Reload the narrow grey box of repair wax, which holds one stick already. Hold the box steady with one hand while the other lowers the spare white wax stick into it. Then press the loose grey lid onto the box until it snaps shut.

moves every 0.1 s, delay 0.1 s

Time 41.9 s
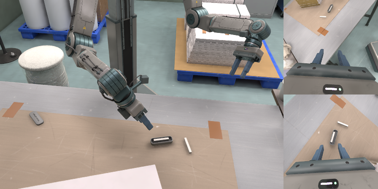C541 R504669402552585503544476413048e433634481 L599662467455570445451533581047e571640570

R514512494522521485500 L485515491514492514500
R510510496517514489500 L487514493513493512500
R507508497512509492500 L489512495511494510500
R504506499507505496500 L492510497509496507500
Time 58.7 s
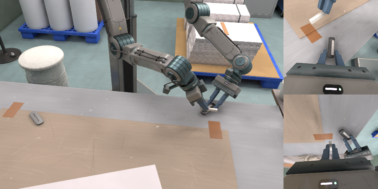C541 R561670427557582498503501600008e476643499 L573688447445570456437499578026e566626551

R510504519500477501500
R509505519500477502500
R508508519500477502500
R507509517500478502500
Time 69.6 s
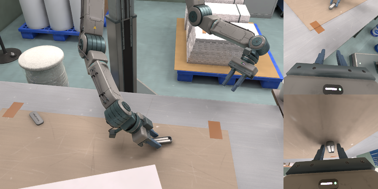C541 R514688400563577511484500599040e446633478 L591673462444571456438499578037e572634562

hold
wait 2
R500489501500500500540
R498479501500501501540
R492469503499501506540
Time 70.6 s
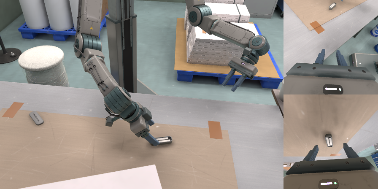C541 R509677401554584508485500599095e441634479 L591673462444571456438499578037e572634562

R445482516496500523500
R443486516496500523500
R442489516496499523500
R442492517496498523500
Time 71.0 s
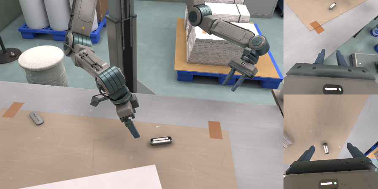C541 R492670405533594504486501599110e429634482 L591673462444571456438499578037e572634562

R441494517495498523500
R440495517495497523500
R440495517495497523500
R440496517495496523500
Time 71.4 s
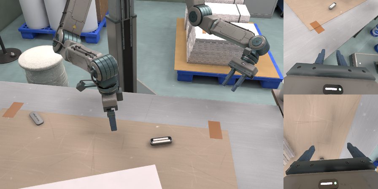C541 R469668411502600498483503599110e417633485 L592673462444571456438499578037e572634562

R440497516494495523500
R440498516494494522500
R440498517494493522500
R439499517494492521500
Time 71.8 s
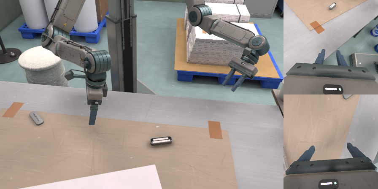C541 R448667417475596490477504597110e404631491 L591673462444571456438499578037e572634562

R439500516493491521500
R439501516493490520500
R439502516493489520500
R439504516493488519500
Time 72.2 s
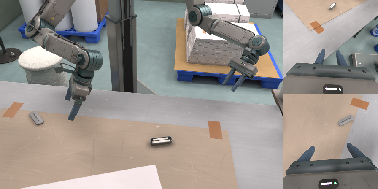C541 R426668422453586478465505594110e387624498 L591673462444571456438499578037e572634562

R440505516493487518500
R441507516494487517500
R444509516494486515500
R451510514495487513500
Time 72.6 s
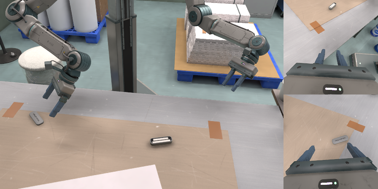C541 R405670427440571463450503587110e370609504 L591673462444571456438499578037e572634562

R460510512496488510500
R472510509497492507500
R481508506498495504500
R489506504499497502500
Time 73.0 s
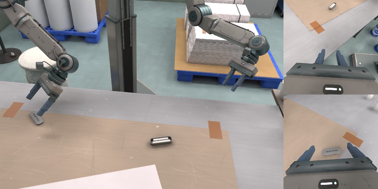C541 R389674431438560450438500578110e362595506 L591673462444571456438499578037e572634562

R494504502
hold
hold
hold
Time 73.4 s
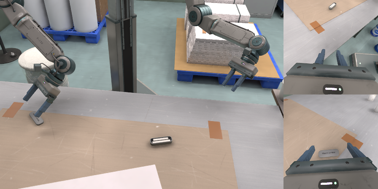C541 R386677432438559448436500577110e361595508 L591673462444571456438499578037e572634562

hold
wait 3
R502505500
R504513498500499500500
R506520496
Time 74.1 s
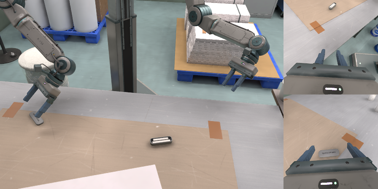C541 R387678431438559448436500577110e361597509 L591673462444571456438499578037e572634562

R506522495500498501500
R505519497
R503514498
R501508500499499500500
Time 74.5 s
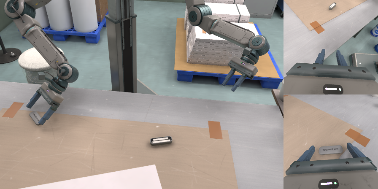C541 R389686430438559448435499576110e366611516 L591673462444571456438499578037e572634562

R500504500
hold
hold
hold
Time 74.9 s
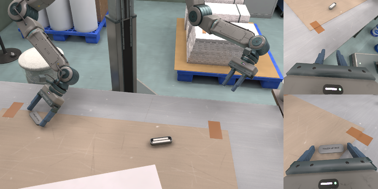C541 R389688429439558447434499575110e368614518 L591673462444571456438499578037e572634562

R500498501500500500472
hold
hold
hold
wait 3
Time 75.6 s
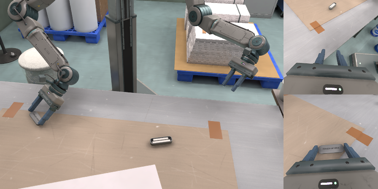C541 R389688429439558447434499575087e368614518 L591673462444571456438499578037e572634562

hold
R500490501500500500494
R502479501
R509467499500497499500
R519461496501493499500
R535461492502489499500
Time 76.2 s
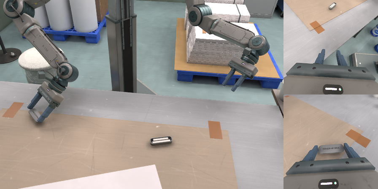C541 R390682429439559446433500575087e365608514 L591673462444571456438499578037e572634562

R549465489503487499500
R559472486503486499500
R564478485502486499500
R566483484502486499500
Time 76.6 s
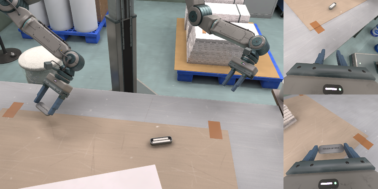C541 R405670425448561440423498564087e365603508 L591673462444571456438499578037e572634562

R567487484502486499500
R567490484502485499500
R568492485502485499500
R568494485502485499500
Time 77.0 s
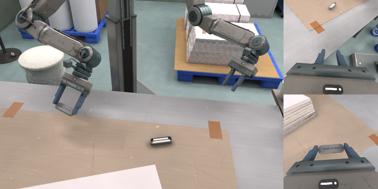C541 R428666419460564434414497550087e379624511 L591673462444571456438499578037e572634562

R568496485502486499500
R568498485503486500500
R569499485503485500500
R569501485503485500500
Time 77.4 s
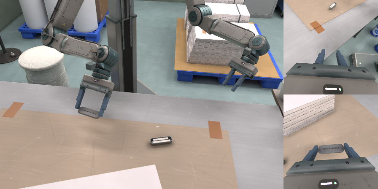C541 R449665414471566431407497536087e401642512 L592673462444571456438499578037e572634562

R568503485502485499500
R568505486502485500500
R567506486502485500500
R567508487503486500500
